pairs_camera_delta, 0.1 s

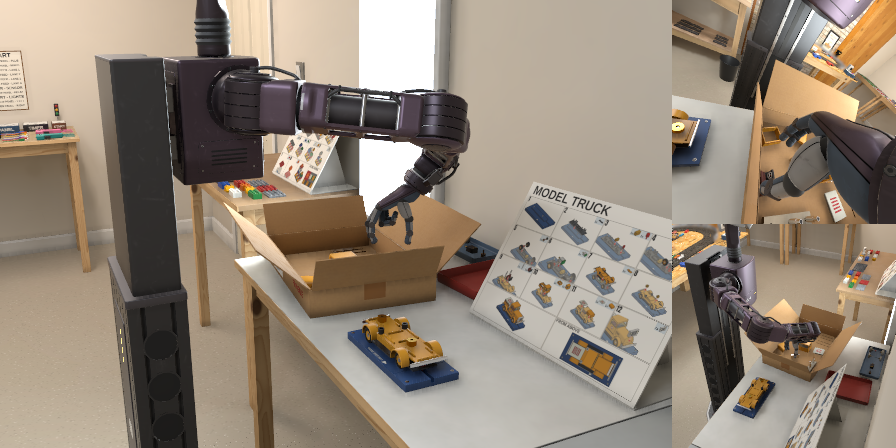R 113 30 1397, -1 99 12, -99 -3 16, 56, tips 13 5 105, 20 73 105, 5 73 105, -8 34 55, -18 33 50. Base. Camera 575, -1 -96 -28

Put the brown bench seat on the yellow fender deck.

position x=-3 y=+8 z=+15 rotation rx=-1.2 ry=-14.3 rz=-4.4 grip=-1 thumb thumb_x=+0 thumb_y=+0 thumb_z=+0 index index_x=+0 index_y=+0 index_z=+0 middle middle_x=+0 middle_y=+0 middle_z=+0 little little_x=+0 little_y=+0 little_z=-1 | base forward=+0 left=+0 turn_left=+0.0
